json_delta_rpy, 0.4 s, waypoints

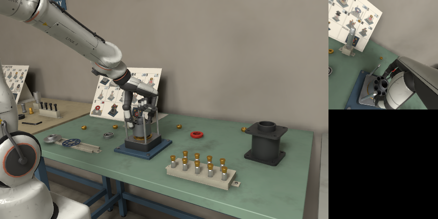R 561 -15 113, 0 0 -100, 96 -29 0, 44, tips 22 23 177, 22 111 178, 9 64 89, -14 61 79, -31 59 72. Base. Camera -209 -585 432, 82 49 -28, 50 -86 -5

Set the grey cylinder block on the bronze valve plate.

{"arm": {"position": {"x": 1.7, "y": -1.4, "z": -3.5}, "grip": 0.21, "thumb": {"thumb_x": 3.1, "thumb_y": 38.1, "thumb_z": -9.1}, "index": {"index_x": 4.0, "index_y": -38.6, "index_z": -9.1}, "middle": {"middle_x": 0.0, "middle_y": 0.0, "middle_z": -0.1}, "ring": {"ring_x": -0.2, "ring_y": 0.4, "ring_z": -0.6}, "little": {"little_x": 0.9, "little_y": -0.6, "little_z": 0.6}}, "base": {"forward": 0.1, "left": -0.1, "turn_left": 0.0}}
